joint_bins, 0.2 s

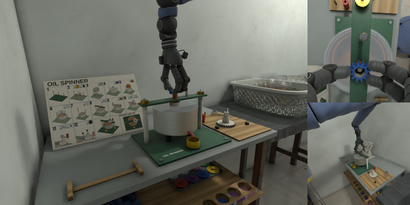R joints 108 22 -119 98 -72 15 6, 769 -94 204, -6 -8 -100, -92 39 2, 30, tips 0 -27 158, 15 26 160, -15 26 160. Torso joints 749. Base. Camera 348 505 353, 65 -72 -25, -75 -66 -4

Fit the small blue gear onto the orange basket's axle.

127 125 127 125 125 130 126 26 128 128 128 128 128 128 128 128 128 128 128 128 128
